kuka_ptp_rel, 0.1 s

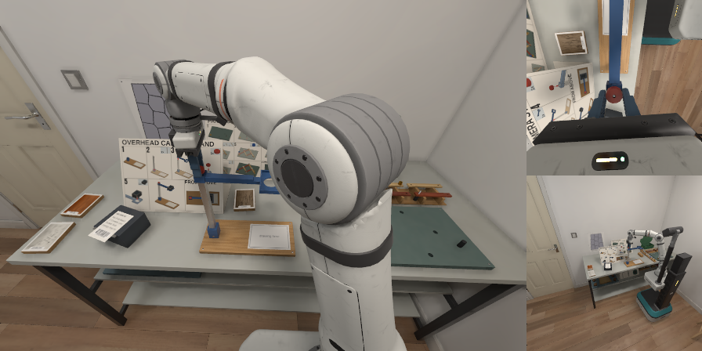R joints -42 15 80 0 85 126, 440 347 314, 0 0 -100, -99 -11 0, 29. Torso joints 367. Base. Head 2 38. Camera 10 153 632, 79 3 -62, 4 -100 0

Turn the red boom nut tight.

PTP_REL {A1 0.06, A2 0.04, A3 -0.05, A4 0.12, A5 0.11, A6 3.91}
GRIP(0.0)
